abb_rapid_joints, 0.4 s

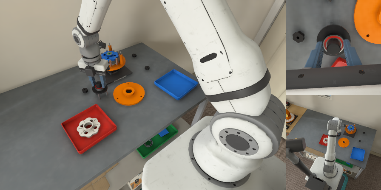R joints -13 38 104 0 38 64, 579 121 73, 0 0 -100, -77 -64 0, 38. Torso joints 481. Base. Camera 44 282 541, 55 -43 -72, -61 -80 0
MoveAbsJ [-13.1,37.7,104.4,0.0,37.8,63.5], vmax, fine, tool0;
g_MoveTo 37.8;
Set_torso [481.4];
Set_base [0.0,0.0,0.0];

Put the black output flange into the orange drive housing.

g_MoveTo 16.7;
Set_base [0.1,0.0,0.0];
